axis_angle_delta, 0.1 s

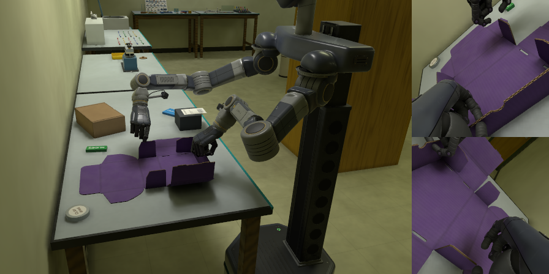R 623 -94 82, 14 1 -99, -6 100 0, 16, tips 17 26 107, 17 69 108, 6 44 74, -10 40 66, -21 39 60. L 409 53 57, 0 -1 -100, -100 -1 0, 0, tips 18 -36 105, 20 -50 106, 6 -45 63, -10 -43 56, -22 -42 51. Base. Camera 677 1198 677, -22 -89 -41, -97 23 2

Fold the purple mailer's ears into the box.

right position: 0.0 0.0 -1.6; rotation: 0.67 0.73 -0.09 0.2; gripper: 1.2; thumb: 0.0 0.4 0.0; index: 0.0 -0.4 0.0; middle: 0.0 0.0 -0.1; ring: 0.0 0.0 0.0; little: 0.0 0.0 0.0
left position: 0.0 0.0 -0.6; rotation: 0.49 0.84 0.24 0.4; gripper: 0.0; thumb: 0.1 -1.5 -0.8; index: 0.3 1.2 -0.7; middle: 0.0 0.0 0.0; ring: 0.0 0.0 0.0; little: 0.0 0.0 0.0
base: 0.0 0.0 0.0
